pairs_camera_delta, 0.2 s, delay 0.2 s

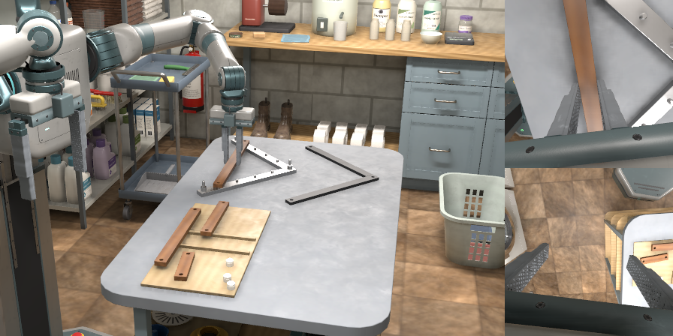R -352 18 1236, -1 92 38, 43 -34 84, 128. L -61 -25 2126, -1 92 38, 98 8 -19, 27. Base. Camera 815, 1 -92 -38

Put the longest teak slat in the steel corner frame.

R: position x=+0 y=+0 z=+0 rotation rx=+0.0 ry=+0.0 rz=-0.1 | L: position x=+0 y=+0 z=+1 grip=+15 | base forward=+0 left=+0 turn_left=+0.0
